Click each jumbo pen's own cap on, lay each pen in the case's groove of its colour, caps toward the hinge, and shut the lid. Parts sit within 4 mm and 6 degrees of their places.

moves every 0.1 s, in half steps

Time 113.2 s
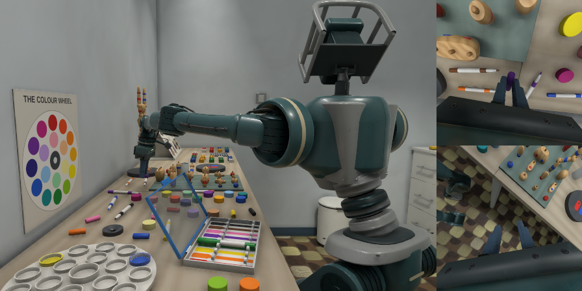C507 R567552564452588495432467566033e667508557 L422566532486599502496502400014e463508464

R580500573464578478500e532490481 L593438490502450479500
R580500573468578478500 L604444490501444477500
R579502575470580479500 L611454490499440476500
R579500575470580479500 L612464491495440476500e498476480
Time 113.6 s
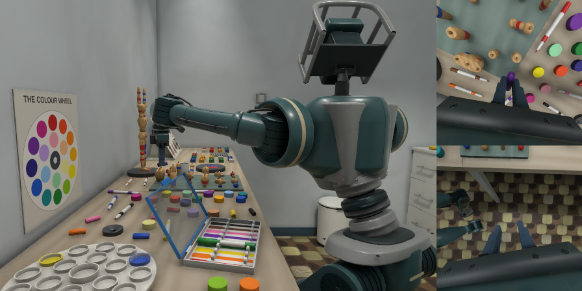C507 R584552580463593496479496598033e673506553 L443554530501600501535501406014e461502456

R577500574474582480500 L617480491491438475500
R577500574476584479500 L619490490489436476500
R580502573479584478500 L620498488487434475500
R579500575483584480500e495488502 L622500489485434474500
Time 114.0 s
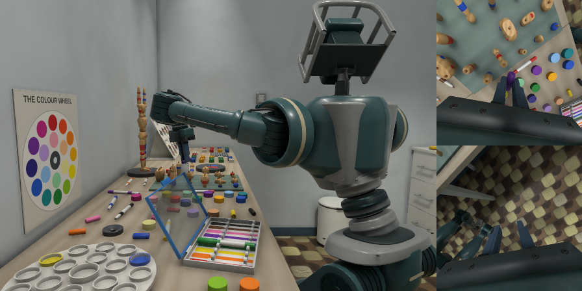C507 R601552595475597497540513591033e674506553 L468551528518598499572486432014e460499453

R577500574484584480500e492488503 L624502489482436475500
R577500574486586481500e486490507 L624500489480436476500
R578502572491586481500e483492510 L621500490475438476500
R577500574493586482500e478490510 L621500490473438476500
